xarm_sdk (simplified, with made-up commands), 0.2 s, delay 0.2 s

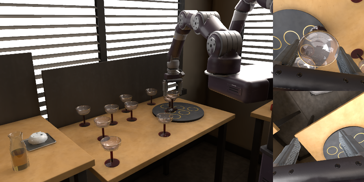R 383 -118 248, 1 0 -100, 0 100 0, 94. L 539 146 180, -1 1 -100, 6 100 1, 87. Base. Camera -666 801 597, 91 -32 -28, -34 -94 -2
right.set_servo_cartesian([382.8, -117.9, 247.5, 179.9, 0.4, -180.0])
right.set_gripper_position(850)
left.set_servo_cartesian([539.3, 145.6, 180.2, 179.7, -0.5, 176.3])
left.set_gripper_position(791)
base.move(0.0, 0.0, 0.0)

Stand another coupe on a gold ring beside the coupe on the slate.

left.set_servo_cartesian([557.3, 121.2, 152.0, 179.8, 0.1, 172.3])
left.set_gripper_position(678)
